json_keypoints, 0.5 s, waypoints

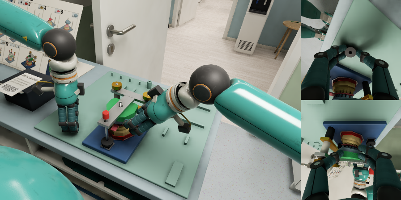R 400 -47 97, 13 66 -74, -99 5 -14, 35, tips 0 -27 145, 12 26 147, -12 25 147. L 359 134 29, -2 -2 -100, 87 48 -3, 23, tips 0 21 146, 12 -18 147, -12 -20 147. Base. Camera 24 -224 467, 75 29 -60, 41 -91 8
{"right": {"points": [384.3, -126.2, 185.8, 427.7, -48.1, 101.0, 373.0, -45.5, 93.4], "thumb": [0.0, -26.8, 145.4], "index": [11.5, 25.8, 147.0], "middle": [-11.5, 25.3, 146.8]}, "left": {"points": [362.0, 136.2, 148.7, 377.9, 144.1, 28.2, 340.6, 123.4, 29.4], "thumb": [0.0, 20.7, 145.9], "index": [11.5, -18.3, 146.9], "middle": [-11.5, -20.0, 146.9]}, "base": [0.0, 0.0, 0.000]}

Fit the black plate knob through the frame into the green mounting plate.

{"right": {"points": [384.4, -126.2, 185.7, 427.6, -48.1, 100.9, 373.3, -45.5, 93.3], "index": [11.5, 25.9, 147.0], "middle": [-11.5, 25.6, 146.8]}, "left": {"points": [362.2, 136.2, 148.5, 370.6, 140.0, 28.2, 348.3, 127.6, 28.9], "thumb": [0.0, 8.0, 141.1], "index": [11.5, -9.9, 143.4], "middle": [-11.5, -10.3, 143.5]}, "base": [-0.1, 0.0, 0.000]}
